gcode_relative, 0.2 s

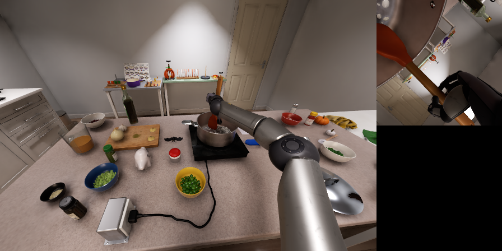R 780 -240 1179, 67 -72 -18, 73 68 0, 7, tips 15 25 91, 15 52 91, 5 38 53, -8 37 47. Base. Head -6 35. Camera 140 -10 1465, 81 -8 -58, -10 -99 0

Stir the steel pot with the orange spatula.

G91 G1 X-19.5 Y20.1 Z-0.2 A0.0 B0.0 C0.0 S0.0
